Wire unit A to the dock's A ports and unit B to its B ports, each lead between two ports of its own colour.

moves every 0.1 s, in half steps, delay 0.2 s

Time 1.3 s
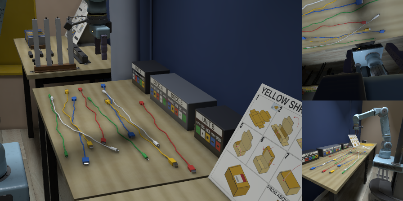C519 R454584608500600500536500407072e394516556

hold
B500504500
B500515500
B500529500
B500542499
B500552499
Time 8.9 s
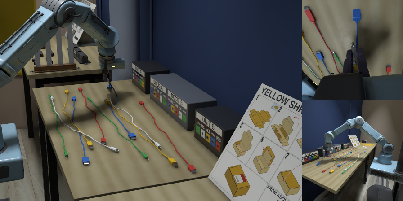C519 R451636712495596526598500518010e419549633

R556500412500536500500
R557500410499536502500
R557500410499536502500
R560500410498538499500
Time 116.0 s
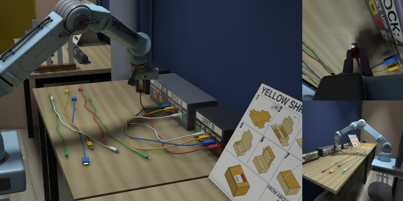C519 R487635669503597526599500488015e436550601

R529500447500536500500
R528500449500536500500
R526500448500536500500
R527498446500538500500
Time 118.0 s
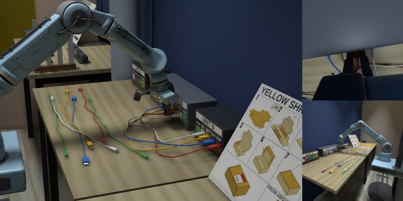C519 R513645639525596510536500407015e437553604

R515500506501502498500
R517500507
R515500506
R514498505
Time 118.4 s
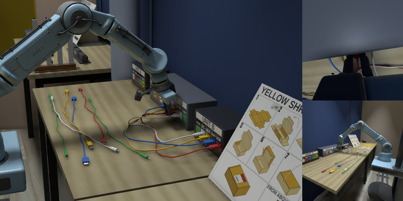C519 R515645640526596510535500406015e439555604

R515500506
hold
hold
hold
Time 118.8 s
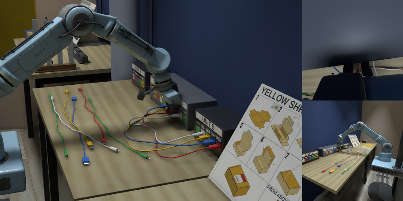C519 R516645640525596509535500406015e440557605

R517500507
R523500509
R523500509
R517500507
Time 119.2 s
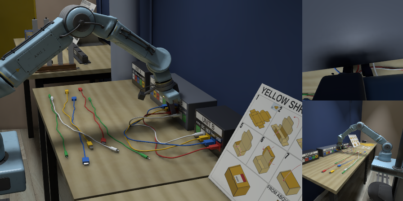C519 R517645641524597509535500406015e440558605

R508500503
R500500500
R498500499
hold
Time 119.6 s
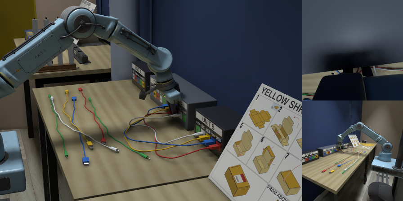C519 R517645640525596509535500406015e440557605

hold
R498500499500498500510
R498500499500498500505
R498500499
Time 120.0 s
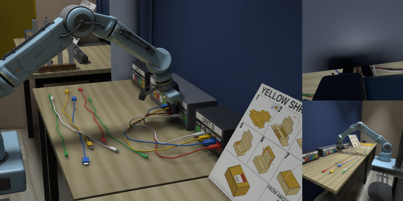C519 R517645640526596510535500406015e440557604

hold
R496488499
R491466499500502500500
R483450493500510500500
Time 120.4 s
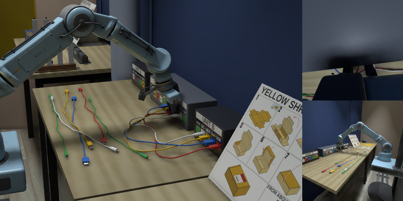C519 R517645640526596510536500407020e439556604

R475446480500524500500
R466458462500532500500
R455478442500534500500
R450498432499536502500
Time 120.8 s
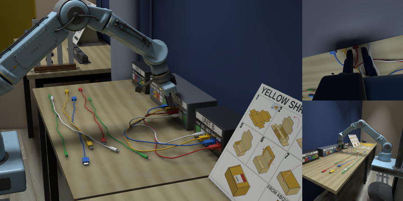C519 R512634636527596506521500402020e432547604

R448502428499536502500
R449502426499536502500
R447502425499536502500
R446504427499536502500
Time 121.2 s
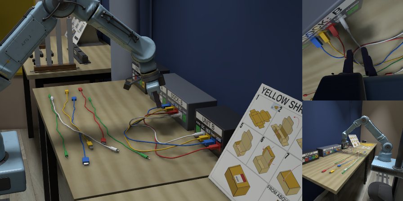C519 R501634620527596499495500400020e423538601

R448504428500534500500
R448502428500534500500
R446502427502536501500
R448504428501536503500
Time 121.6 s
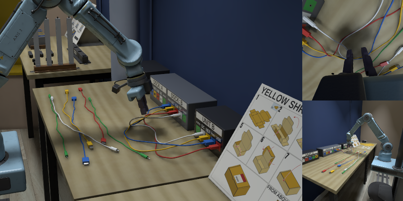C519 R491635606526596492472500404020e415532599

R448508428499534502500
R447510429499534502500
R448510428500536500500
R455512435500532500500
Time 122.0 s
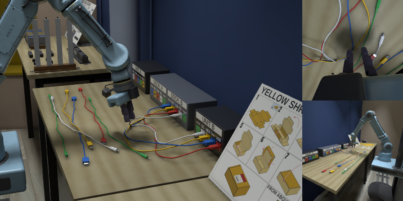C519 R479636591523596486447500415020e410528596

R460512448499526502500
R474508467499518502500
R489504485
hold
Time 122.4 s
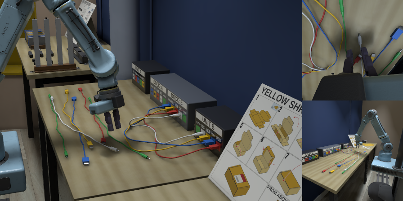C519 R469638577518597481429500429020e408527594

hold
hold
R503516499500498500500
R506536499
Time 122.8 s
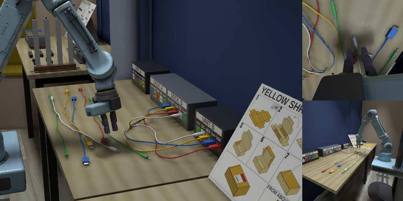C519 R469638577518597481429500430020e408527594

R508552498500496500500
R507556497
R503550499502498501500
R500538500
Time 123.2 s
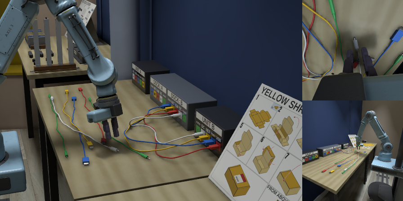C519 R471648576519596482430500428020e416532596

R500522500
R500512500
R500504500
hold
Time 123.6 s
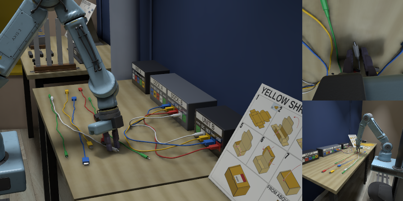C519 R471654576518597482431500428020e421535596

hold
R500500500500500500480
hold
hold
hold
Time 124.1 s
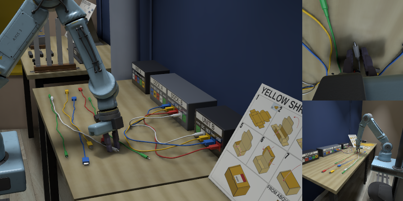C519 R471654576518597482431500428016e421535596

hold
hold
hold
hold
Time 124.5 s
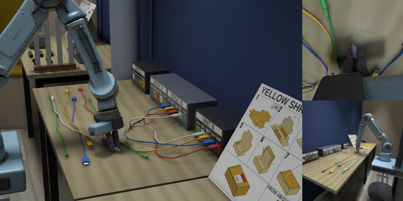C519 R471654576518597482431500428010e421535596

R491500492
R482500480
R477498474
R479494478
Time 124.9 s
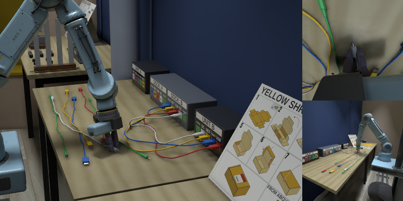C519 R469654574518597482431500428010e421534594

R488474489500498500500
R498452503500494500500
R505432528500484500500
R513424552500474500500
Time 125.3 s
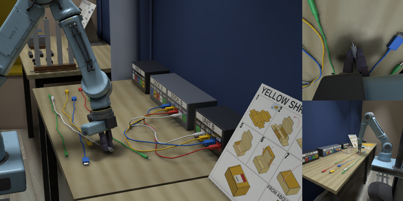C519 R466647573519597483433500426010e415530591

R517438577500470500500
R523460594500470500500
R525482605500470500500
R526496607500470500500
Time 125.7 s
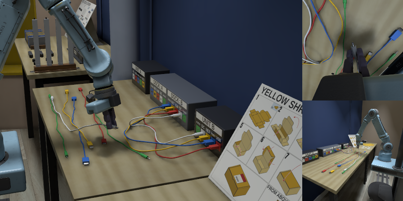C519 R469636587522597487449500414010e405525593

R524502606500472500500
R524502606502472501500
R524500606502472501500
R525500605502472501500
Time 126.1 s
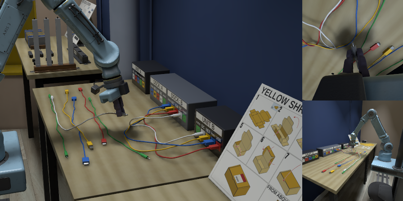C519 R475635613524597493471500404010e406528601

R524500606500472500500
R523500604500472500500
R522500605500472500500
R522500605502472501500
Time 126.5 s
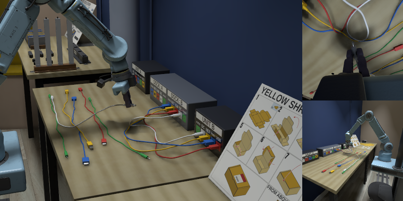C519 R480635636524597497492499400010e410534609

R524500606502472501500
R525502605500474500500
R525508602500472500500
R526516596500470500500
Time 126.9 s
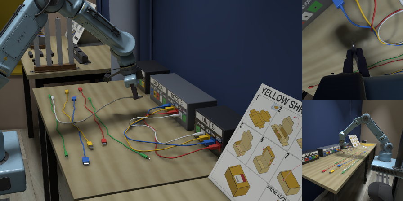C519 R485635656523597502510500400010e415542617

R533538572502472501500
R536556547503476499500
R538550526501482498500
R535532517500488500500
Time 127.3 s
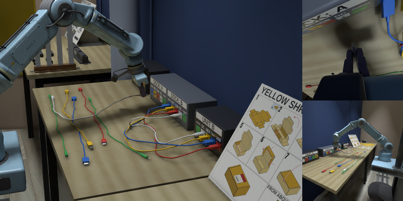C519 R491643672522597507530500405010e423555624

R522516508
hold
hold
hold
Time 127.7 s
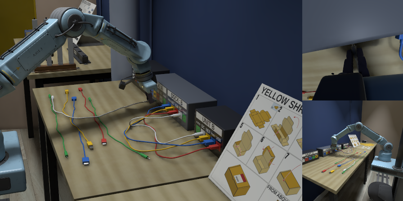C519 R496647675522597508535500406010e428561625

R510498500
R519494501500498500500
R520494502
R517496504
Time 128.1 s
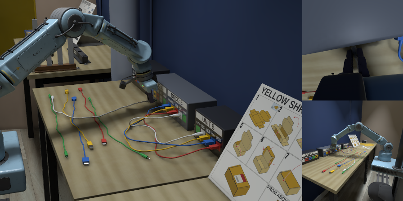C519 R498646675522597508535500406010e429562625

R515498506
R514500505
R514500505
R514500505
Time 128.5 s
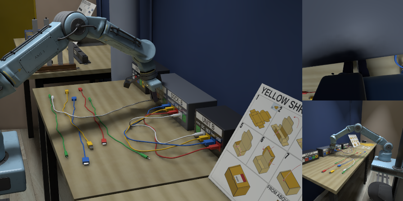C519 R501646676521597508535500407010e431565625

R512500504
hold
hold
R517500507
R525500510
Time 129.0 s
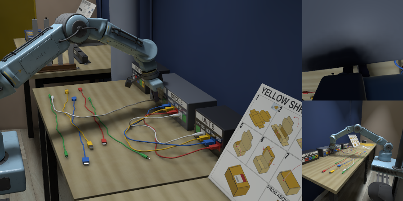C519 R502646676520598508535500406010e432566625

hold
hold
R506500502
R497500498
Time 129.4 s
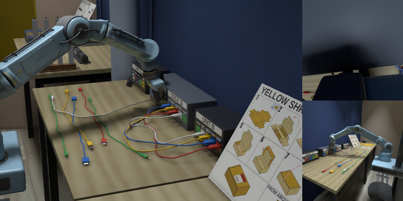C519 R503646676520598507535500406010e433568625

R494500498
hold
hold
R494500498499500502510
